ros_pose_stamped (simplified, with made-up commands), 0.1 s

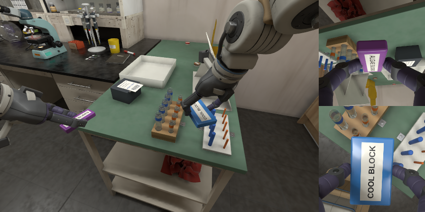R 430 -132 202, 36 9 -93, 24 -97 0, 52, tips 0 -35 146, 0 34 146. L 410 197 201, 53 -37 -76, 58 81 0, 26, tips 0 23 146, 0 -20 146. Base. Head -3 38. Camera 121 -3 463, 78 -4 -62, -5 -100 0
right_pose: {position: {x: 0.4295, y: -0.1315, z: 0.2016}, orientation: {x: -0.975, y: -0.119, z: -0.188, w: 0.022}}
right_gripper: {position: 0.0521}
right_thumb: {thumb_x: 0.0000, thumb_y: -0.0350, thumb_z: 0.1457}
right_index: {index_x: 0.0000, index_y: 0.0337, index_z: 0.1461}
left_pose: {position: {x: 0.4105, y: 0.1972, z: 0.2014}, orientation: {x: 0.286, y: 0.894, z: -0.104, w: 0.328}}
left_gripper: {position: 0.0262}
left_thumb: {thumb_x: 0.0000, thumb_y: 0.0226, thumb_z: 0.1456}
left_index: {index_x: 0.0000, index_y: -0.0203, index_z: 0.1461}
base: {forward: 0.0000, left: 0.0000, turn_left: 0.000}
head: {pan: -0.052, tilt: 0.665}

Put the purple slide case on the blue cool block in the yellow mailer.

right_pose: {position: {x: 0.4294, y: -0.1318, z: 0.2018}, orientation: {x: -0.975, y: -0.119, z: -0.188, w: 0.023}}
right_gripper: {position: 0.0373}
right_thumb: {thumb_x: 0.0000, thumb_y: -0.0183, thumb_z: 0.1417}
right_index: {index_x: 0.0000, index_y: 0.0098, index_z: 0.1401}
left_pose: {position: {x: 0.4101, y: 0.1969, z: 0.2017}, orientation: {x: 0.286, y: 0.894, z: -0.104, w: 0.328}}
left_gripper: {position: 0.0116}
left_thumb: {thumb_x: 0.0000, thumb_y: 0.0078, thumb_z: 0.1405}
left_index: {index_x: 0.0000, index_y: 0.0016, index_z: 0.1373}
base: {forward: -0.0372, left: -0.0477, turn_left: 0.000}
head: {pan: -0.049, tilt: 0.664}
